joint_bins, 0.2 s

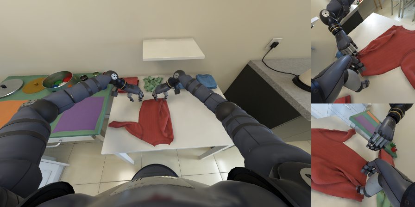R joints 55 21 -57 61 84 -68 -60, 603 -73 76, 0 0 -100, 9 100 0, 42, tips 15 18 124, 21 75 126, 4 75 125, -12 75 122, -28 78 109. L joints 68 32 -82 72 105 -58 -58, 580 98 104, 0 0 -100, -7 100 0, 29, tips 15 -25 124, 21 -69 125, 4 -69 125, -12 -70 122, -27 -71 109. Torso joints 739. Base. Camera 124 -5 662, 60 -4 -80, -7 -100 0

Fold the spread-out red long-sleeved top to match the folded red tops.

126 133 127 143 126 127 137 110 128 128 128 128 128 128 128 128 128 128 128 128 128 128 128 127 122 129 120 128 127 125 77 128 128 128 128 128 128 128 128 128 128 128 128 128 128 128 128 128 128 128
